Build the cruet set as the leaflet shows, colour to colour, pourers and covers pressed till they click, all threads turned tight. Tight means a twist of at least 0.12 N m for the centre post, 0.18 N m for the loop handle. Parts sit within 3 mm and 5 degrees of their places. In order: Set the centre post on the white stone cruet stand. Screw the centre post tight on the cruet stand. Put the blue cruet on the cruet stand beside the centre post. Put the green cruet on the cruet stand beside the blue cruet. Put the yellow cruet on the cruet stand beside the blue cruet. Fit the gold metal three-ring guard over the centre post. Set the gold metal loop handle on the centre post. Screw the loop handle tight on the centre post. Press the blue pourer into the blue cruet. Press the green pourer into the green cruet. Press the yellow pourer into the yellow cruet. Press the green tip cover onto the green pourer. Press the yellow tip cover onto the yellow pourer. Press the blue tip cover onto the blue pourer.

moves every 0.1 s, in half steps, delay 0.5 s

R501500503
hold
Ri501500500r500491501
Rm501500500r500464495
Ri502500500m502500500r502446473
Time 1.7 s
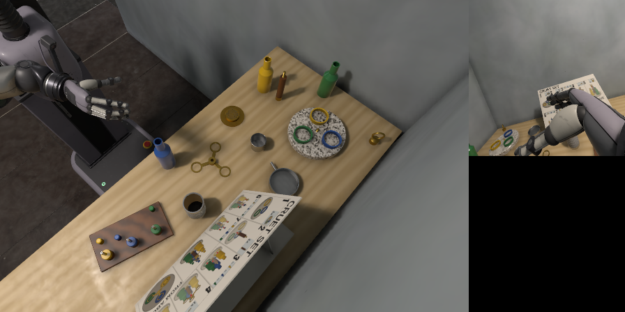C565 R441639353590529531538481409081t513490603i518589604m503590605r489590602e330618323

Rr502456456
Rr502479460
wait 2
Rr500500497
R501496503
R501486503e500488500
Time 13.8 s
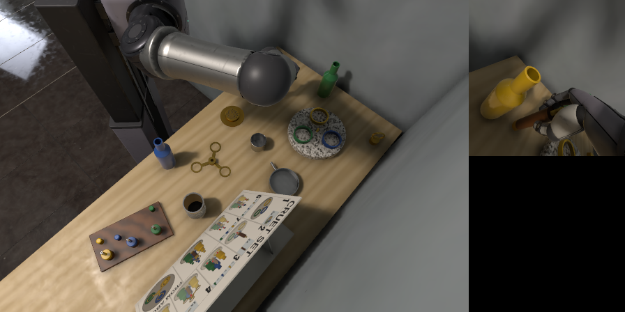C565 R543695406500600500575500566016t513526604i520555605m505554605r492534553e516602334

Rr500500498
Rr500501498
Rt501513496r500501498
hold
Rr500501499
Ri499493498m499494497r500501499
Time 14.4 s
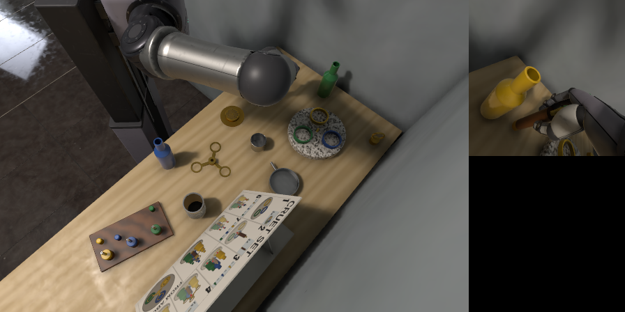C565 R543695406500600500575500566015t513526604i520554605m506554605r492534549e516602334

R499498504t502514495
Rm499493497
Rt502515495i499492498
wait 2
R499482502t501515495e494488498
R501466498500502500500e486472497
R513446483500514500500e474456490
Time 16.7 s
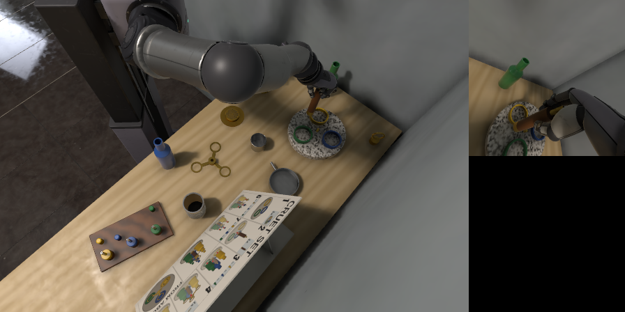C565 R565675377500600500600500509015t512527604i520554605m505554605r492536547e503589326

R499520502
hold
Ri499491497m500494498
hold
hold
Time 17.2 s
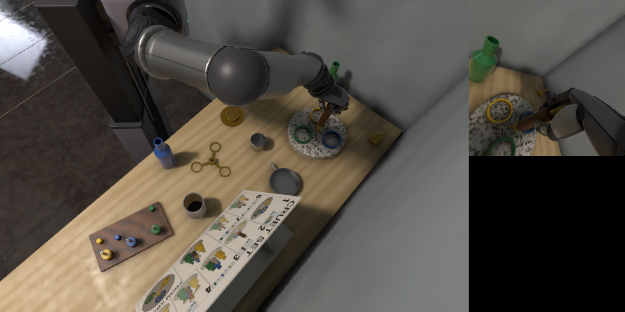C565 R571681370500600500600500494015t512527604i520554605m505554605r492536547e506592327

R499500504
R498502506
R497504507
R499506508
R500510506
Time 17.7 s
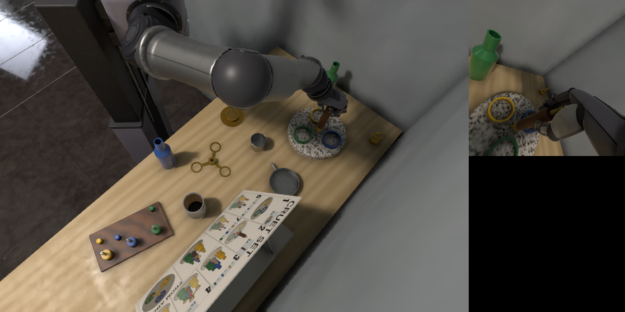C565 R571683370500600500600500494015t512527604i520554605m505554605r492536547e507593327

R499514504
R496518499
R493518495
hold
hold
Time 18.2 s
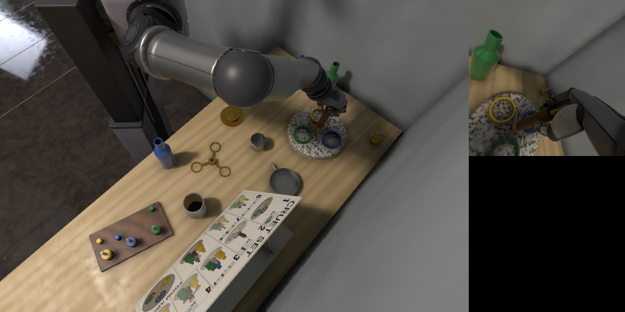C565 R571684371500600500600500494015t512527604i520554605m505554605r492536547e508594328

R497502501
hold
hold
hold
R499500502500512500500t503514496
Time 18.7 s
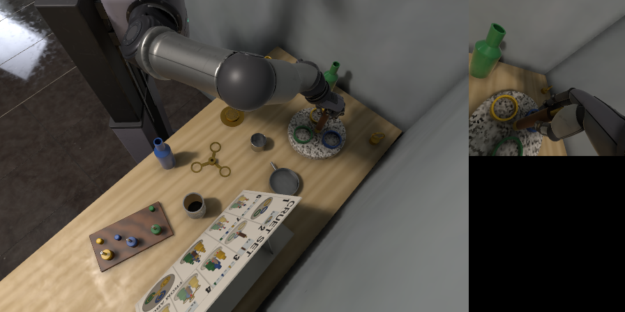C565 R570687370500600500600500494015t512526604i520554605m505554605r492536547e508596327

R500500500500526500500
R502502501499556502500t503512497i499492498m501495499
R502502501499584502500e538508542
R502502501500612500500i498493498
R500502500500632500500m500496498
R500502500500644500500
R499502502500650500500t503513496m500498499
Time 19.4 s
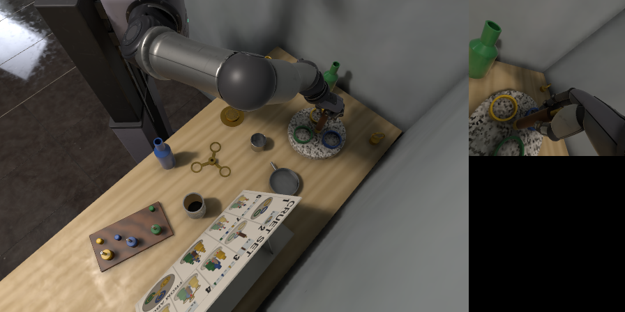C565 R570687370500600500598500482015t512526604i520554605m505553605r492536547e510596329

R499502502497652501500
R499500502497654501500i499495498
R497500501499654502500
R497500501500654500500
R498500499500652500500
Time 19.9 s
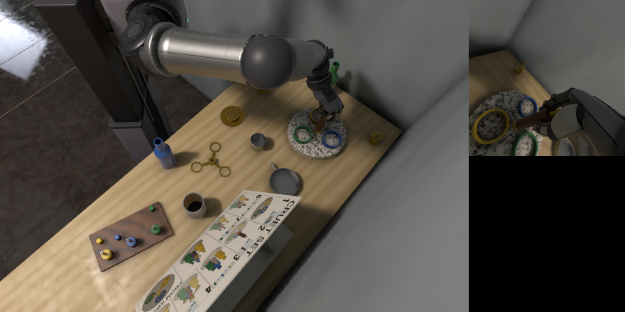C565 R570687370500600501550501413015t512525605i519553605m505552604r492536547e520599342

R498500499499652502500
R498500499499652502500
R498500499499650502500
R498500499499642502500
R498500499500626500500
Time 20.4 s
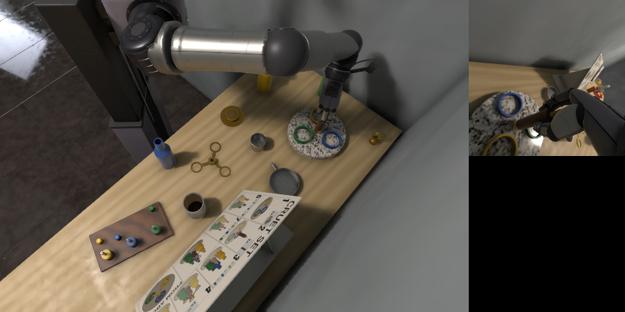C565 R571687370501600501450501414016t511525604i519553604m506553605r492536547e527609354

R498500499500598500500
R498500499500568500500t504510497i500496499
R498498499500530500500t501503500i500498500m500499500
R498496499500494500500t500499500i500501500m500501500
R496496499500454500500t500498500i499502500m500502500
